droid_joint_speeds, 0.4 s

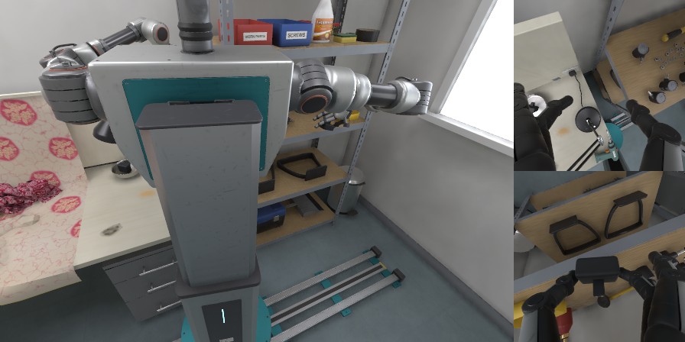R joints 29 81 -50 71 -59 46 58, 557 -618 261, 49 27 -83, -8 96 26, 55, tips 0 -39 144, 23 78 145, 0 33 146, -23 78 145. L joints 84 31 -69 82 -106 84 -55, 676 112 464, 36 -20 -91, -25 -96 11, 80, tips 0 50 145, 23 -103 129, 0 -48 147, -23 -102 130. Torso joints 847. Base. Camera -495 -20 798, 79 -17 -60, -19 -98 3

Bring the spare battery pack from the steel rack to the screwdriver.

[0.01, -0.02, 0.00, -0.03, 0.00, 0.02, -0.02, 0.68, 0.000, 0.000, 0.000, 0.000, 0.000, 0.000, 0.000, 0.000, 0.000, 0.000, 0.000, 0.000, 0.00, -0.02, 0.00, -0.02, 0.00, 0.00, 0.00, 0.36, 0.000, 0.000, 0.000, 0.000, 0.000, 0.000, 0.000, 0.000, 0.000, 0.000, 0.000, 0.000, 0.000, -0.045, 0.179, -0.070]
